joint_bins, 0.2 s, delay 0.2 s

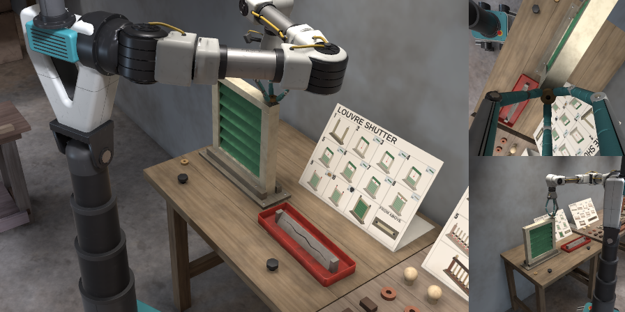R joints 78 60 -78 120 85 -95 83, 506 -272 374, 0 0 -100, 91 -41 0, 21, tips 0 -15 199, 16 10 199, -14 9 199. Torso joints 513. Base. Camera -870 -965 1206, 71 42 -56, 52 -86 0

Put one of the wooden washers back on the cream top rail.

126 128 127 128 126 130 128 9 128 128 128 128 128 128 128 128 128 128 128 128 128
